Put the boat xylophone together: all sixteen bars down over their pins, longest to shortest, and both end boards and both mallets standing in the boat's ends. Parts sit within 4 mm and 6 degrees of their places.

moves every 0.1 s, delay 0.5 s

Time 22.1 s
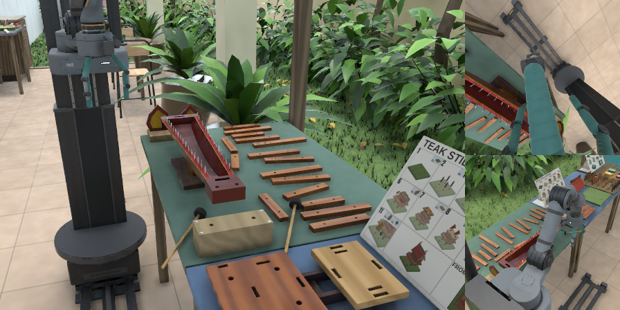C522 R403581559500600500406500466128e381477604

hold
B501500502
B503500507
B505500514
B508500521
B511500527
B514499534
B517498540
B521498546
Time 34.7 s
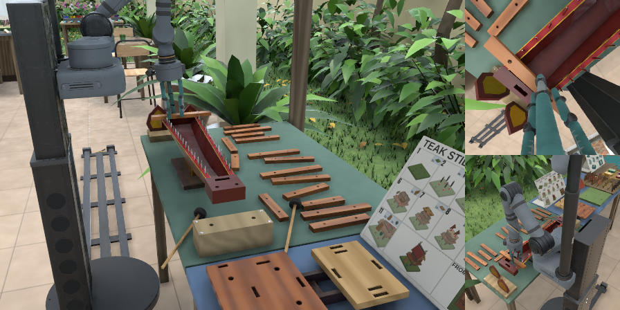C522 R442618644508600502532499405041e432485641

R500500500501500500510
R500500500501500500508
R500500500500500500500
hold
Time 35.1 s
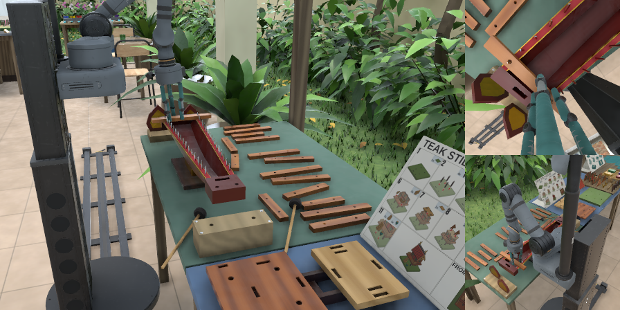C522 R442619644508600502532499405041e433486641

R500499500
R500493500
R503487498500500500507e486488496
R514484492e490488489
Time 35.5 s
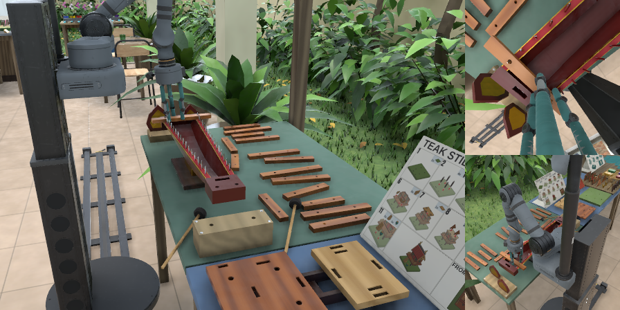C522 R442619644508600503532500405049e433487641

R527484484
R540489477
R547495474500500501500
R547497474
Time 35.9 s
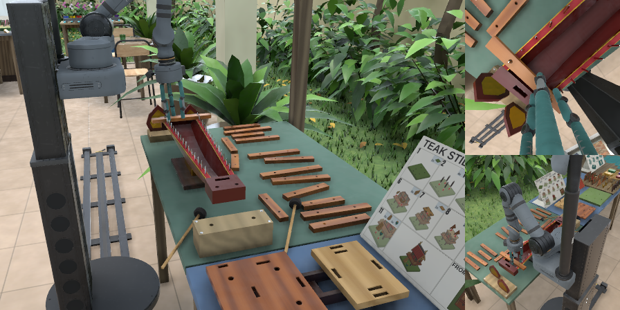C522 R443615644509600503532500405050e430484640

R544496475
R536496479500500500500
R527498484
R523498487
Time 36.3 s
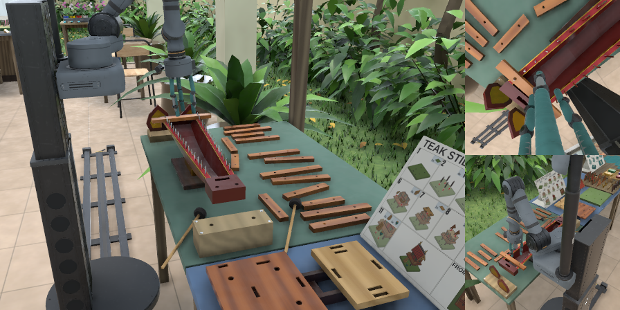C522 R461611634508600502532500405056e441479632

R522498488
R521498489
R518499491
R516500491e512501482
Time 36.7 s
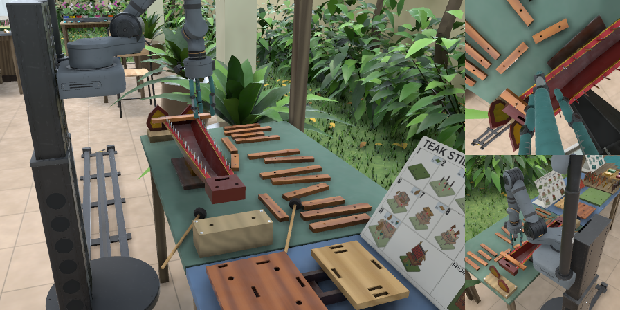C522 R475610626507600502532500405056e457478624

R513501492500499500500e509503480
R513501492e505504481
R512501492e503504484
R512502493e505504488
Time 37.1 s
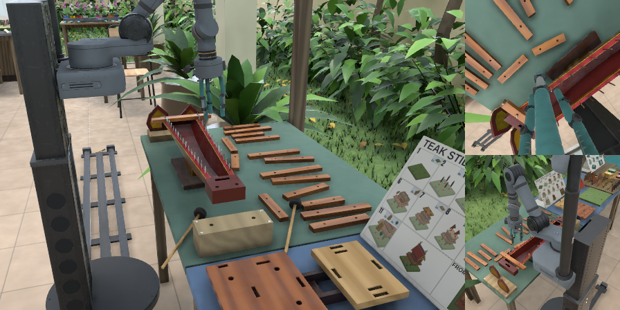C522 R484609622507600502532499405056e465478617

R517503491e508506487
R532506483e516511482
R543510475501500501500e523517477
R547514472
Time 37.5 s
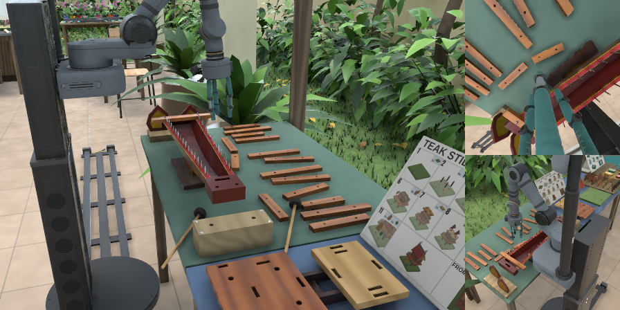C522 R489609618507600502533499406056e468479610

R546517474
R545520475
R544522474499499499500
R544522474
